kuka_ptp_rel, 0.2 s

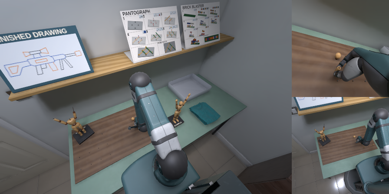R joints 4 57 133 -51 28, 471 4 81, 13 28 -95, 90 -44 -1, 1, tips 15 34 124, 16 58 126, 7 44 67. Torso joints 755. Base. Head -28 47. Camera 11 136 947, 61 -32 -73, -46 -89 0

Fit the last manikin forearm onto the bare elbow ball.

PTP_REL {A1 -4.20, A2 -5.53, A3 -0.45, A4 6.11, A5 2.02}
GRIP(0.0)
SET_middle({middle_x 0.0, middle_y 0.1, middle_z -1.9})
